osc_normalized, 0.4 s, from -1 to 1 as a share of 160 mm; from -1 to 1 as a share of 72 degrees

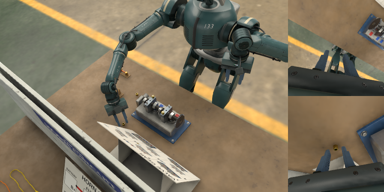R 660 -96 26, 18 40 -90, -91 41 1, 32. L 329 318 313, 1 -1 -100, 31 -95 2, 40. Base. Camera 1056 628 1141, -41 -51 -76, -66 73 -14

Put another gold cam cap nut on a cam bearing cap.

[0.000, -0.001, -0.036, 0.000, 0.000, 0.002, 0.41, 0.000, 0.000, 0.000, 0.000, 0.000, 0.000, 0.27, 0.000, 0.000, 0.000]
